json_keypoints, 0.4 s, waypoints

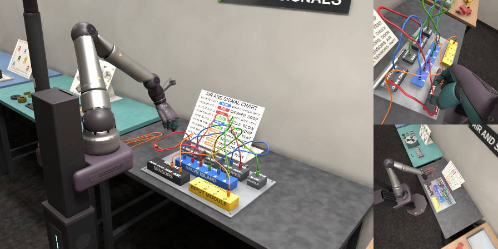R 477 51 1030, 24 26 -93, -2 -96 -27, 13, tips 15 27 125, 15 67 125, 7 43 74, -10 40 66, -21 38 59. Base. Camera -625 -1054 1726, 68 62 -40, 68 -73 2
{"arm": {"points": [447.6, 19.4, 1142.3, 477.2, 66.6, 1034.8, 476.5, 35.0, 1025.8], "thumb": [15.1, 27.2, 124.7], "index": [15.0, 66.7, 125.4], "middle": [6.6, 43.4, 73.8], "ring": [-9.6, 39.9, 65.7], "little": [-21.0, 38.5, 59.0]}, "base": [0.0, 0.0, 0.000]}

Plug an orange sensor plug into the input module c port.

{"arm": {"points": [449.4, 19.8, 1141.7, 478.8, 66.7, 1034.0, 478.1, 35.5, 1025.2], "thumb": [15.2, 27.2, 124.8], "index": [14.9, 66.3, 125.3], "middle": [6.5, 43.5, 74.1], "ring": [-9.7, 40.7, 65.1], "little": [-20.8, 38.5, 59.2]}, "base": [81.4, 60.9, 0.004]}
